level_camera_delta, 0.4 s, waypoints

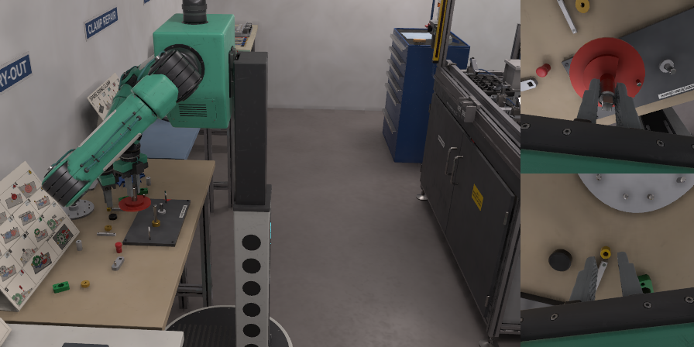R -552 972 1795, 0 100 0, -45 0 89, 26. L -420 855 1654, 0 100 0, 58 0 82, 19. Base. Camera 1009, 0 43 90, 100 -1 0

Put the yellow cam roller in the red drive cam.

R500500500 L547503579501458500481 B500500500
